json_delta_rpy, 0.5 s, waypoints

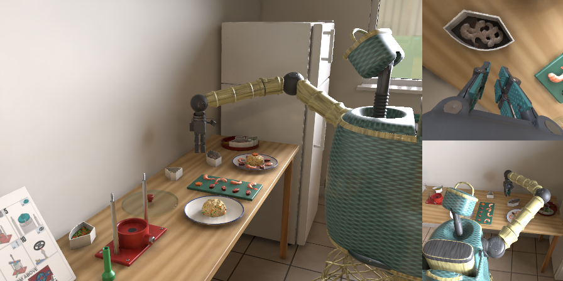R 850 -243 95, 0 -1 -100, -47 88 -1, 21. Base. Camera 35 1391 717, 40 -87 -30, -91 -42 0

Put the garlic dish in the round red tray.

{"arm": {"position": {"x": 57.3, "y": 160.0, "z": -11.5}, "rotation": {"roll": 0.3, "pitch": -0.4, "yaw": 0.0}, "grip": 0.18}}
